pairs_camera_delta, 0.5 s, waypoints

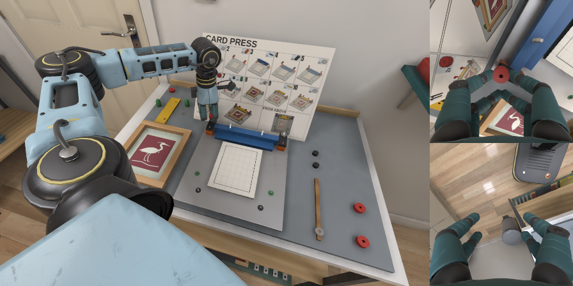R 429 337 215, 0 64 77, -77 -49 41, 70, tips 19 -43 131, 19 43 131, -19 43 131, -19 -43 131. L -25 -92 675, 0 64 76, 21 75 -63, 18, tips 19 17 130, 19 -18 131, -19 -4 126, -19 6 126. Base. Head 47 50. Camera 535, 0 -64 -77

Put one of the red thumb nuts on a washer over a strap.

R: position x=+0 y=+0 z=+0 grip=-1 thumb thumb_x=+0 thumb_y=+0 thumb_z=+0 index index_x=+0 index_y=+0 index_z=+0 middle middle_x=+0 middle_y=+0 middle_z=+0 ring ring_x=+0 ring_y=+0 ring_z=+0 | L: position x=+5 y=-14 z=+12 rotation rx=-0.1 ry=+38.6 rz=+45.7 grip=-15 thumb thumb_x=+0 thumb_y=-22 thumb_z=-11 index index_x=+0 index_y=+35 index_z=-19 middle middle_x=+0 middle_y=+20 middle_z=-12 ring ring_x=+0 ring_y=-19 ring_z=-11 | base forward=+0 left=+0 turn_left=+0.0
